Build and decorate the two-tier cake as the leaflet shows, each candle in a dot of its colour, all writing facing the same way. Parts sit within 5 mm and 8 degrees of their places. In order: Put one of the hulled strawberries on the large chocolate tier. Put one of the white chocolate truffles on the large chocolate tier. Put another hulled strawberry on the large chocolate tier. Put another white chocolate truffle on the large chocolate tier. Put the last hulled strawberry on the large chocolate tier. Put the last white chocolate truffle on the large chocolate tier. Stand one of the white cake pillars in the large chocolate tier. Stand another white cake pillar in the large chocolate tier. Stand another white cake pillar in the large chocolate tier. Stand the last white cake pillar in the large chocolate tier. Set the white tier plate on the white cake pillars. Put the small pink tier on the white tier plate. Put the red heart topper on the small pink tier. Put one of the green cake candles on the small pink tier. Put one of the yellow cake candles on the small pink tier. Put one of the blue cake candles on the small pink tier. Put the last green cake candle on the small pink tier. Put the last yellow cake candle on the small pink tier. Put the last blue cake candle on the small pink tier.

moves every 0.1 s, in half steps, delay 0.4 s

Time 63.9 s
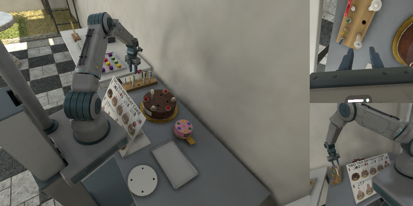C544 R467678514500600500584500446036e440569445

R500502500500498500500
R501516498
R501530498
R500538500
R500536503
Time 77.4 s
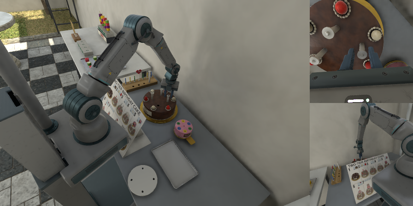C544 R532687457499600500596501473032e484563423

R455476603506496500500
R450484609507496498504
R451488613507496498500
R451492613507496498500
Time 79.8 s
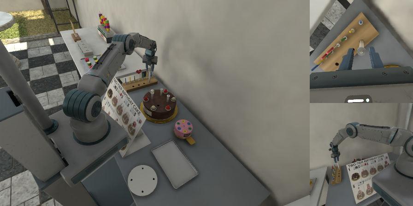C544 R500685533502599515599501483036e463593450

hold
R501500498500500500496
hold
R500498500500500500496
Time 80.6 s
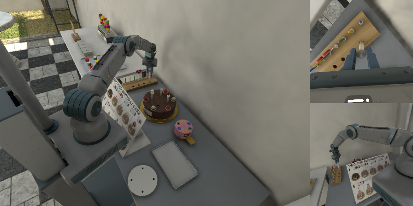C544 R500689533502599515599500484021e463595451

R500480500
R500460497
R503442487
R506432471e490432481
R511424444e489404467
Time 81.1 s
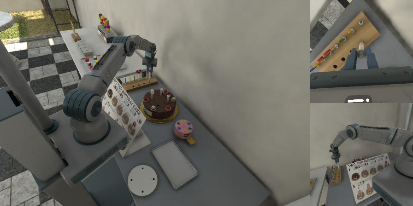C544 R499688533502599515599500484021e463595451

R514420418499498502500
R519424401499496502500
R521434395497496500500
R521442392498496499500
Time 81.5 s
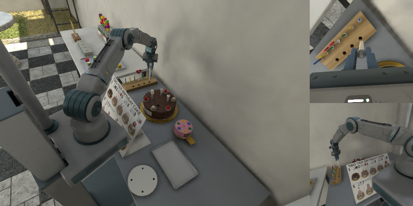C544 R500675529502599515599500484021e462585448

R520450389498496499500
R523458383499496502500
R524466382499496502500
R524478382499496502500
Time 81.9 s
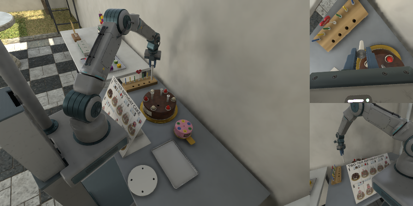C544 R504660508502599515599500486021e461561435

R522488380498496499500
R524504379498496499500
R524518382499496502500
R521540395499496502500e521490466
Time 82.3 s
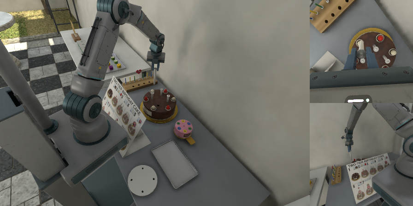C544 R509651482502599516599500489021e462544418

R515558414
R508558447498498499500
R505544475
R502524491
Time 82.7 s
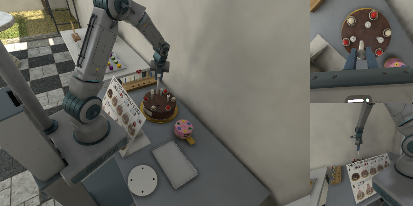C544 R514653457501599516600500492021e465536404

hold
R500500500
hold
hold
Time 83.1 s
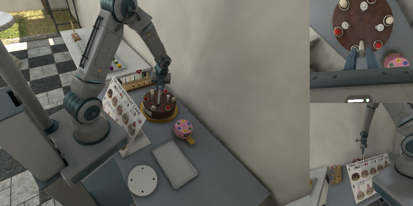C544 R516664447501599515600500493021e470538402

hold
R502504504
R502510507
R500516506
R499516502
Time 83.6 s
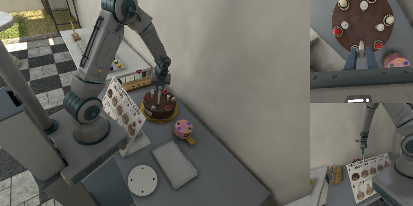C544 R516665446501599515600500493021e471538403

R500516500502500501500
R501520498
R501532498
R498542499
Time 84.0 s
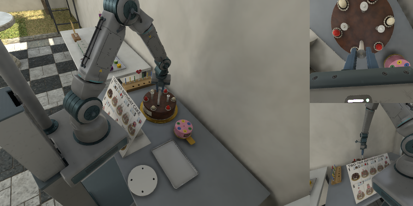C544 R516667447501599515600500493021e472539404

R498548499
R500550497
R498548499
R500542500
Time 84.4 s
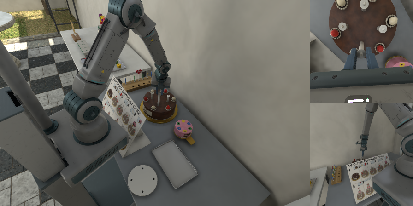C544 R516673447501599515600500493021e475542405

R500530500
R500520500500500500511
hold
hold
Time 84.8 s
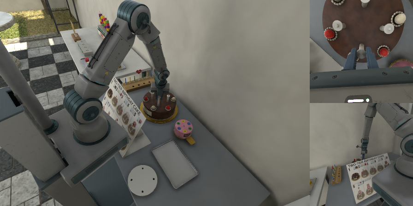C544 R516682447501599515600500493021e481548409

hold
R501496498
R502480494
R507466482497504503500
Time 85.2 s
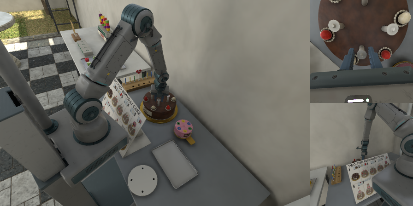C544 R516687447501599515600500493032e484551410

R524476444495514509500
R540498406494524516500e535498459
R545514381495532522500e551510449
R538520375495534525500e557516441
R526520373497534526500e558518434
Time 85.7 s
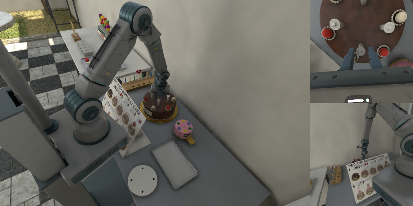C544 R516683445500599515600501492032e483548408

R519520372499534526525e556520430
R509520372504536527500e554522423
R502520374506538526500
R491518374509538526500
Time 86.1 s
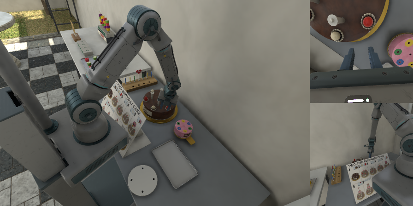C544 R525685422488599512594515471032e492549397

R482516375509540526500
R473514377515542526500
R466514382519544524500
R459510384522548524500
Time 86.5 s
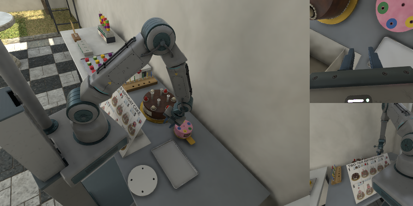C544 R527689394473594520578533448032e504554380

R452508389526550522500
R446506394530552517500
R440502397532556514500e471544358
R437500405533558510500e455546358
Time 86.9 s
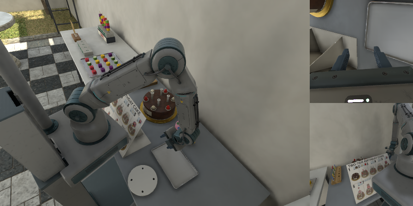C544 R521692367465585540551553432057e511560356

R434498413536558504500e438548359
R435496419535558498500
R434494423535560496500
R433492428533560491500
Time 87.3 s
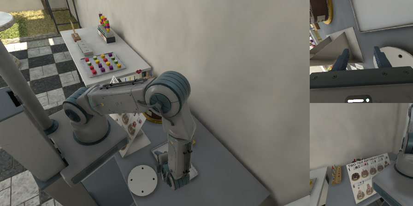C544 R512694346474571566519571432057e508569325

R432492432530560489500
R434494436527558484500
R436498443523556482500
R450504457517544486500
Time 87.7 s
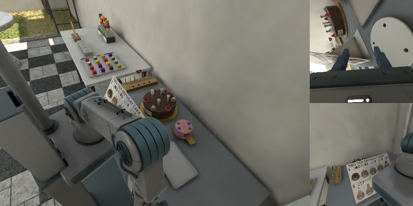C544 R495693325513546588489589455057e492580296

R467508474511528491500
R486506488504514495500
R495502496501504498500
hold
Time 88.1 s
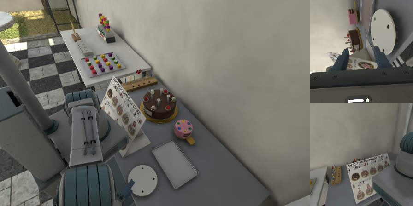C544 R481692311555525580486597480057e465591276

hold
R500520500
R500542500
R504554501
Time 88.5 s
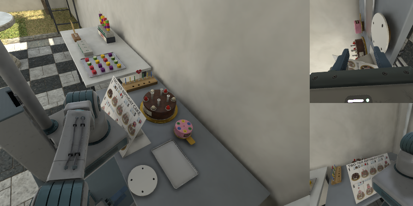C544 R476693307566518573488598487057e456596272

R509556505
R517548520
R528534532
R530520533e525516505
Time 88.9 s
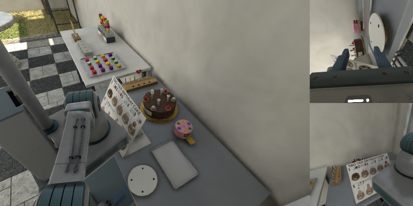C544 R476697308566518573488598487057e456600271

R527510530
R522506527
R519504521499502502494
R511502512
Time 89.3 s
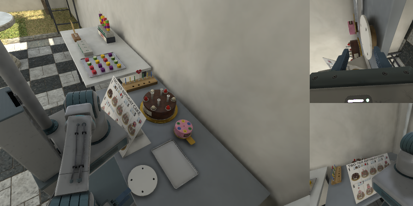C544 R480707311566518573488598487057e458610270

R505500504500500500494
R500500500
R500500500500500500494
hold
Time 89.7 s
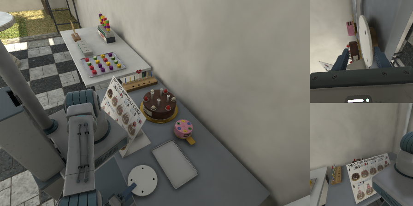C544 R485709317566518573488598486051e461611271

R499500502500500500494
hold
R498500499500500500496
hold
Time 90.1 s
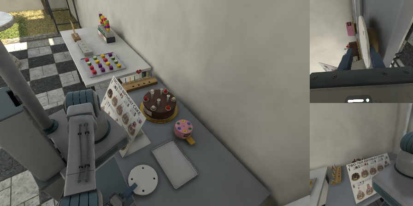C544 R485709317566518573488598486039e462611271

R500500500500500500494
hold
R500500500500500500494
hold
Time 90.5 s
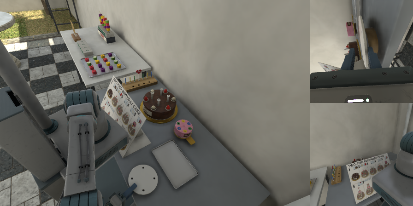C544 R485709317566518573487598486029e462611271

R500500500500500500494
hold
R500498500500500500496
hold
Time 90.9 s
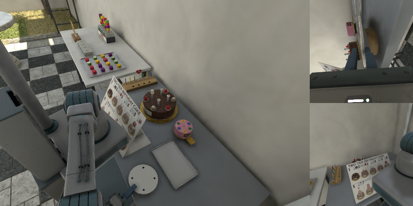C544 R485709317566518573487598486017e462611271

R500500500500500500497
hold
R500498500501500498500
R500486500508500494504
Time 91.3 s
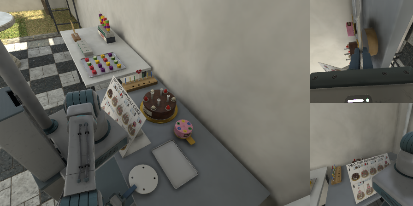C544 R485709317566519573487598486006e462611271

R498472499516500487500
R497460497519500484500
R498450499516500484500
R511426509511498491500
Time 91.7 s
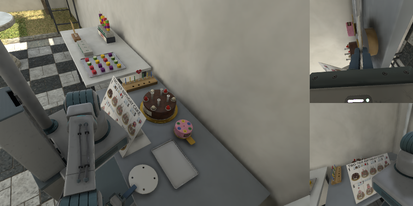C544 R485709317566518573488598487006e462611271

R523406525505494497500
R541406550501486498500
R553416574501476498500
R560434590501470498500
